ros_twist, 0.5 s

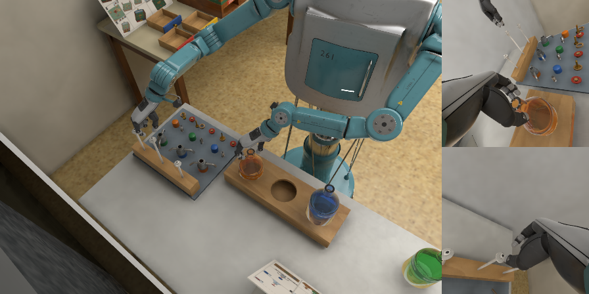R 534 -507 1022, 5 -3 -100, 85 -52 5, 12, tips 15 28 125, 15 66 126, 6 44 74. L 394 -181 917, 1 -2 -100, -69 72 -2, 42, tips 15 -18 124, 24 -75 126, 6 -75 126. Base. Camera 970 132 1896, -46 -35 -82, -50 86 -9

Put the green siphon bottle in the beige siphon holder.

right_twist: {linear: {x: 0.000, y: 0.000, z: 0.000}, angular: {x: 0.00, y: 0.00, z: 0.00}}
right_gripper: {position: 0.012}
right_thumb: {thumb_x: 0.000, thumb_y: 0.000, thumb_z: 0.000}
right_index: {index_x: 0.000, index_y: 0.000, index_z: 0.000}
right_middle: {middle_x: 0.000, middle_y: 0.000, middle_z: 0.000}
left_twist: {linear: {x: 0.010, y: 0.048, z: 0.101}, angular: {x: 0.00, y: 0.00, z: 0.00}}
left_gripper: {position: 0.044}
left_thumb: {thumb_x: 0.000, thumb_y: 0.002, thumb_z: 0.000}
left_index: {index_x: 0.000, index_y: -0.003, index_z: 0.000}
left_middle: {middle_x: 0.000, middle_y: -0.004, middle_z: 0.000}
cmd_vel: {linear: {x: 0.000, y: 0.000}, angular: {z: 0.000}}
